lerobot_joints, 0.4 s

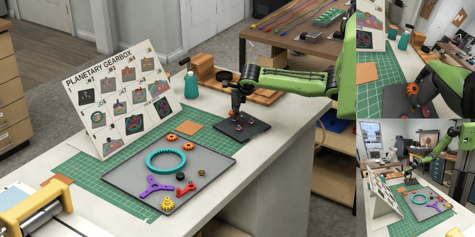R joints 4 34 91 -77 78, 475 -459 57, 13 4 -99, 30 -95 0, 18, tips 16 23 124, 16 68 125, 6 45 63, -10 43 56. Torso joints 848. Base. Camera 149 1209 1060, 26 -81 -52, -96 -27 -6
{"j1.pos": 3.9, "j2.pos": 33.7, "j3.pos": 90.8, "j4.pos": -77.4, "j5.pos": 78.2, "grip.pos": 19, "thumb_x.pos": 15.9, "thumb_y.pos": 23.4, "thumb_z.pos": 124.1, "index_x.pos": 15.6, "index_y.pos": 68.1, "index_z.pos": 125.0, "middle_x.pos": 6.4, "middle_y.pos": 45.2, "middle_z.pos": 62.5, "ring_x.pos": -9.9, "ring_y.pos": 42.9, "ring_z.pos": 55.7, "t1.pos": 847.7, "forward.pos": 0.0, "left.pos": 0.0, "turn_left.pos": 0.0}

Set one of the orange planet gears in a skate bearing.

{"j1.pos": 3.0, "j2.pos": 33.3, "j3.pos": 88.8, "j4.pos": -73.1, "j5.pos": 76.3, "grip.pos": 3, "thumb_x.pos": 17.8, "thumb_y.pos": 41.5, "thumb_z.pos": 119.9, "index_x.pos": 17.0, "index_y.pos": 50.4, "index_z.pos": 120.0, "middle_x.pos": 6.4, "middle_y.pos": 44.4, "middle_z.pos": 63.1, "ring_x.pos": -9.9, "ring_y.pos": 43.0, "ring_z.pos": 55.6, "t1.pos": 847.7, "forward.pos": 0.0, "left.pos": 0.0, "turn_left.pos": 0.0}
